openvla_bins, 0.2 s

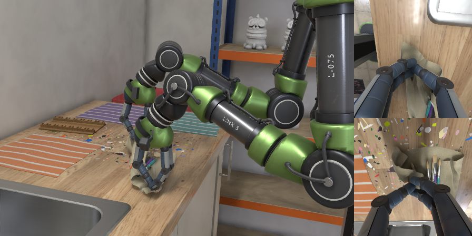R -115 45 1135, -12 98 13, 96 15 -24, 0, tips 0 -4 143, 12 3 147, -12 -2 145. L -55 145 942, -3 96 26, -95 -10 28, 0, tips 0 6 146, 12 -1 146, -12 -4 147. Base. Camera 1330, 5 -96 -27

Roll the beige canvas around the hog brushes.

126 129 131 128 128 128 0 128 128 128 128 128 128 128 128 128 128 128 128 128 128 128 0 128 128 128 128 128 128 128 128 128 128 128 128
